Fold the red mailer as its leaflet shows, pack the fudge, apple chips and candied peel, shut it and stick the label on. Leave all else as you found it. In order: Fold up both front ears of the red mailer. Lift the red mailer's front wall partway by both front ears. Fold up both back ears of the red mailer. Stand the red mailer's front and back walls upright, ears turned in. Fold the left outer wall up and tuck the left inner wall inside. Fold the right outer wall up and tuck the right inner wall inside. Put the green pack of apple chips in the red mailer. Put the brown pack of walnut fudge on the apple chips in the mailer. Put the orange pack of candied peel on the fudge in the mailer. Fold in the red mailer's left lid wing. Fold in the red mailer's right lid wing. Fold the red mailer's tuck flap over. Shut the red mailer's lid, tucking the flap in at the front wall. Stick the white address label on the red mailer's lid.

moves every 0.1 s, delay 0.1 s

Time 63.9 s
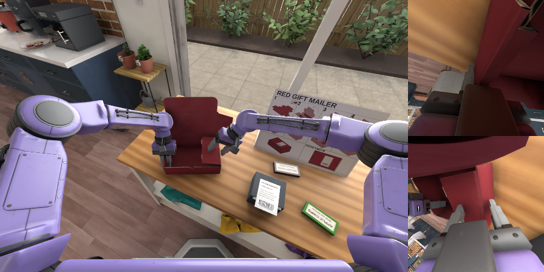C550 R510639344452588500588548501059e596561295 L454653331500590456600500500013e417551302 E500550

hold
hold
hold
hold
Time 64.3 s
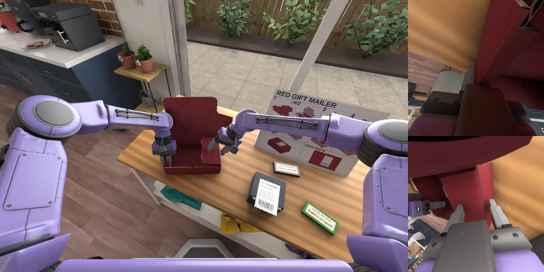C550 R509639344453588499588547501060e596561295 L454653331500590456600500501013e417550302 E500550

R499510496495498489500
R498518491491496478500
R497523483485494470500
R497522479483495469500e439490522
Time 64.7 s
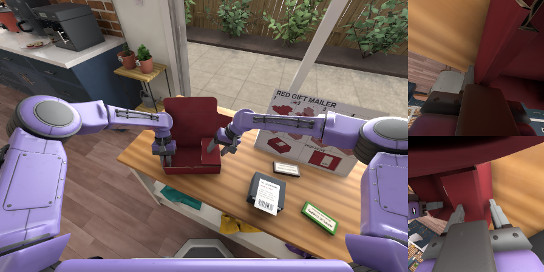C550 R509641344460591496592540501060e591559297 L454653331500590456600500501013e417551302 E500550

R499515483486496476500e454497515
hold
hold
hold
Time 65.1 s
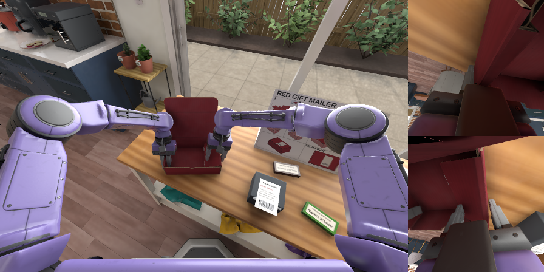C550 R509646338487597480599514501060e577557303 L454653331500590456600500500013e418550302 E500550

hold
hold
R501507492492500490500
R503512484484500480491
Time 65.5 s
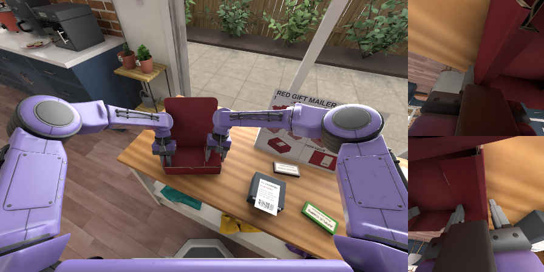C550 R509646338488597479599512502060e576557303 L454653331500590456600500500013e417550302 E500550

R507515480478500473500
R510514484478501473500
R511511490483501483497
R511508495490500493482
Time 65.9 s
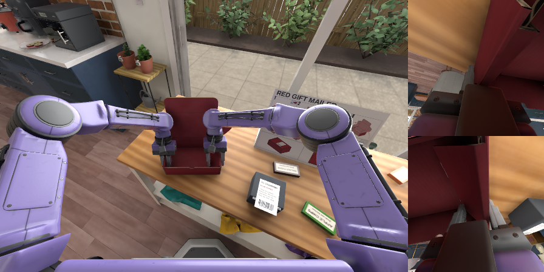C550 R511649333509592462600490501051e562560305 L454653331500590456600500499013e417551302 E500550

R511504498495500502500
R509504498497499505490
R509503499498499503490
R507504499499499500490
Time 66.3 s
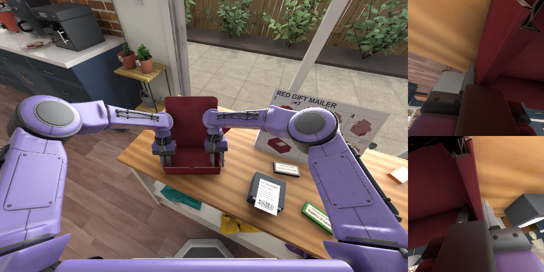C550 R513649332511589455599488501028e561562306 L454653331500590457600500499013e418551302 E500550

R505504499499499499490
R503504499499499497490
R502504499499499497491
R501504499499499497492
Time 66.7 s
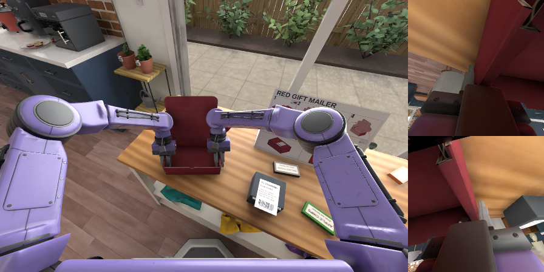C550 R515649332508589454600491501015e563561306 L454653331500590457600500500013e417551302 E500550

R501504499499499497492
R501504499499499496493
hold
hold
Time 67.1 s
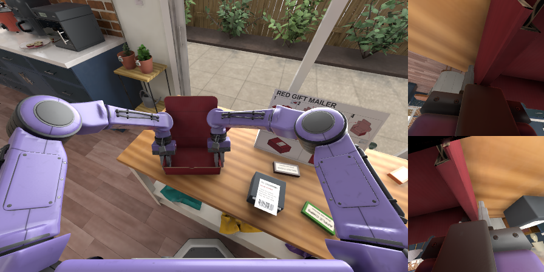C550 R514649332507589454600493500014e564562306 L454653331500590456600500500013e417551302 E500550

hold
hold
R502510500499499496508e495508501
R502516500
R501521500499499497500
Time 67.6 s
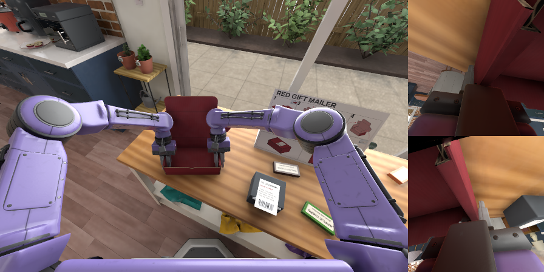C550 R515649332508589454600491501015e563562306 L454653331500590456600500500013e417551303 E500550

R501525500499499497508
R502526499
R501524499498499498508
hold
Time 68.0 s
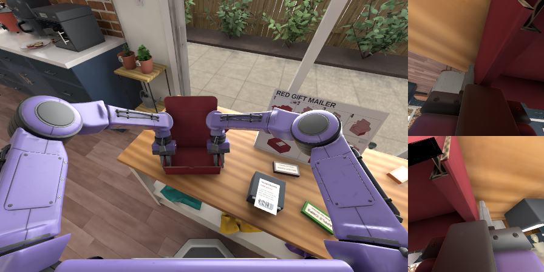C550 R515653333508590456600491500018e563564307 L454653332500590456600500500013e417551303 E500550

hold
hold
hold
R502516497494499497513
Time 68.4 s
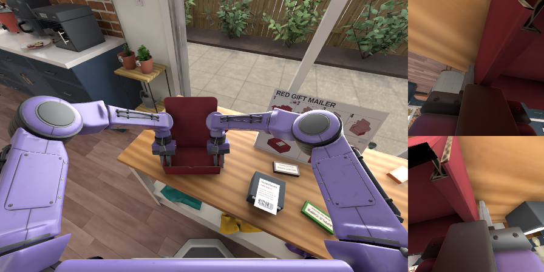C550 R515654333508591459600491500017e563564307 L454653332500590456600500500013e417551303 E500550

R503517496
hold
hold
hold
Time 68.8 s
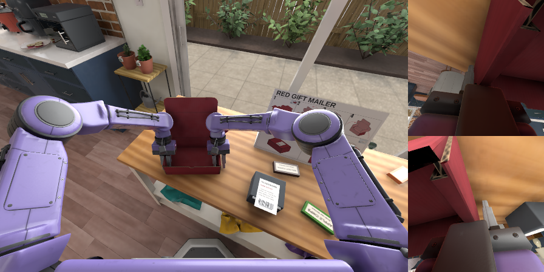C550 R515654334509591461599490500030e563563307 L454653332500590457600500500013e417551303 E500550

R501493497498499501500 L500504501496500500517
R499471498506499504500e521473494 L500500501497500500500
R498450500513499506500e532456488 L500480503505500500500
R498435503518499508500e539447481 L500456504515500500530
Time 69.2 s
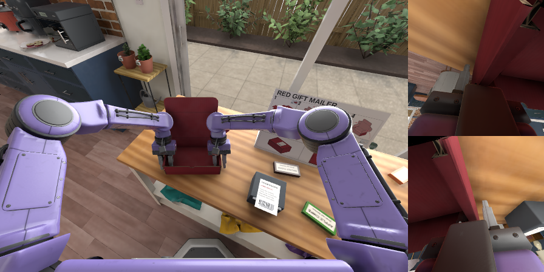C551 R515650332508593464600492501030e565560305 L454653331500590457600500500030e417550302 E500550

R509437496519496508500e544449475 L498435507524503498500
R522446486517493507500e551458470 L495428507528507496500
R539465476512490505500e558472467 L488440510525517493500
R551482470507487503500e562486465 L482456514520526490500
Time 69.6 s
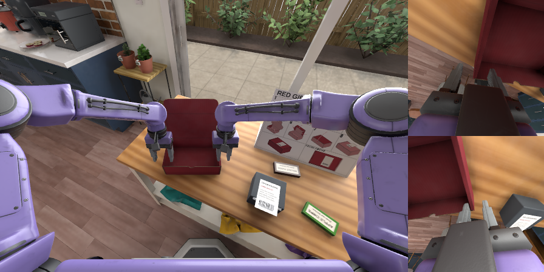C551 R518632331501599484600499504030e579545298 L453634333501598480600498496060e411535293 E500550

R559494467503486502500e563496462 L477471517515533488500
R562499465502485501500e563504457 L474480518513537487500
R563500463502484501500e561509452 L472483517512538488500
R564500462502484500500e561516446 L472483516512539488500
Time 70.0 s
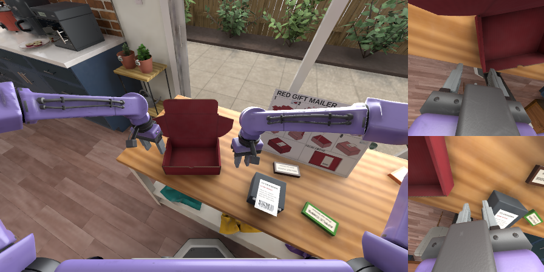C551 R536629320500599490598501519030e599541285 L446624338510599496592489461060e396531282 E500550

R564500462502484500500e559523440 L472483516511539488500
R564500462501485500500e556533433 L473484516511539488500
R563501462501485500500e552546425 L473485516511539488500
R563501462501484500500 L472485517512539488500
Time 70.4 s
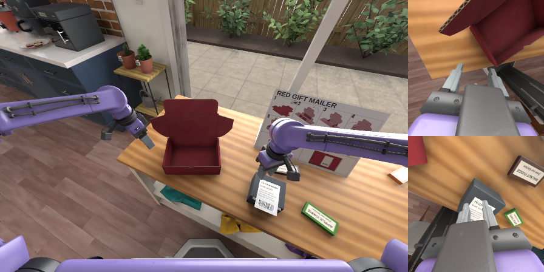C551 R556628309501600493594502535030e618548267 L437619343523597501566486426060e383540275 E500550

R563501462501484500500 L472486525512538488500
R562501462502484501540 L474488536511535489500
R562505464502484501540 L480496553508525492500
R562511465502484500540 L488504567
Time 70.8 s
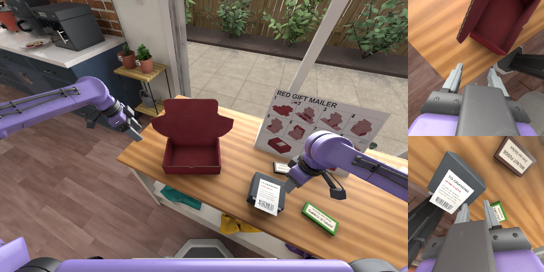C551 R576628297500600496586502550051e630571240 L429614352536593501529490405060e378548274 E500550

R561519468501484499500 L493509574502506498500
R558525469501485499500e462555431 L497511575
R556532469501485499500e460540437 L499509557
R555536470501486500500e460528443 L501506534
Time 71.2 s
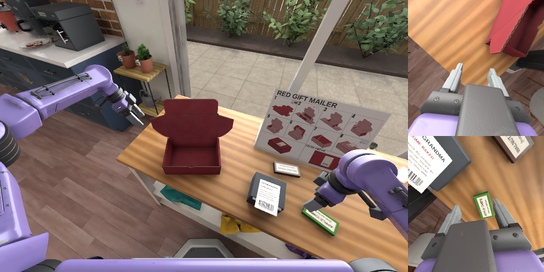C551 R593633287499600499577501564076e622598214 L426617374539592499520491403060e391552289 E500550

R543530475500489499500e470515458
R527519483500493499500e482506476
hold
hold
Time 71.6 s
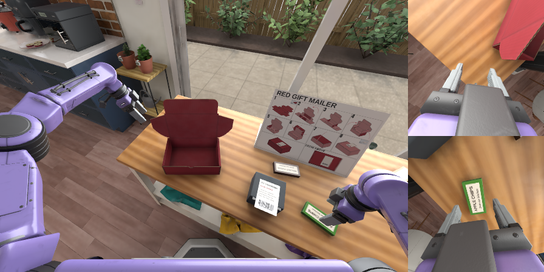C551 R606641280499600500569500573076e611606200 L426618379539592500521492403060e400557296 E500550

hold
hold
hold
hold
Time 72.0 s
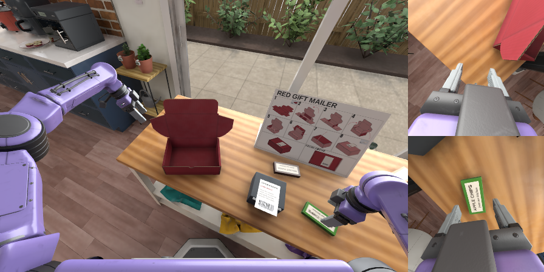C551 R606642280500600500568500573076e611606198 L426618379538592500521492403060e400556296 E500550

R500500499 L500499498
R500500498 L500499498
hold
hold
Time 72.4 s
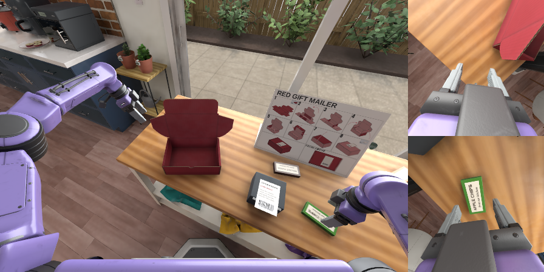C551 R607642279500600500568500573076e611606198 L426617379538592500521492403060e399556296 E500550

hold
hold
R500515500500500500497e498500497
R499529499e497498493
R499542498500501500497e497496491
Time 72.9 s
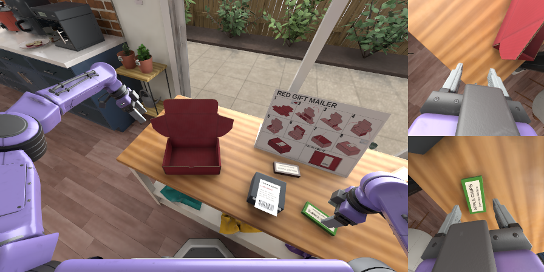C551 R607642279500600500568500573074e611606197 L426617379538592500521492403060e399556295 E500550

R498544498e499493492
R499534499e501493495
hold
hold
